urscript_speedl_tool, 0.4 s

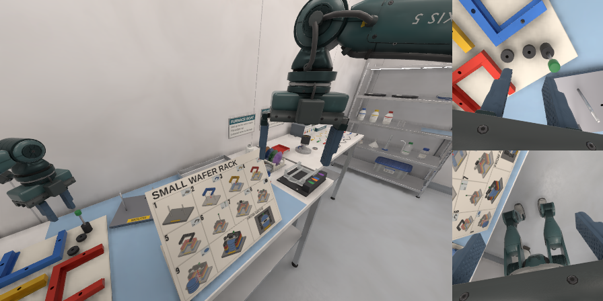R 136 143 271, 0 100 0, 98 0 -21, 110. L -506 371 337, 0 100 1, 17 -1 99, 38. Base. Camera 519, 0 44 90, 100 0 0

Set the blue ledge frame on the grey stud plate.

speedl(in_tool([0.000, 0.000, 0.000, 0.00, 0.00, 0.00]), a=5) # right
rq_move(0) # right
speedl(in_tool([0.111, -0.201, 0.071, 0.00, 0.02, -1.62]), a=5) # left
rq_move(167) # left
set_base([0.000, 0.000, 0.000])
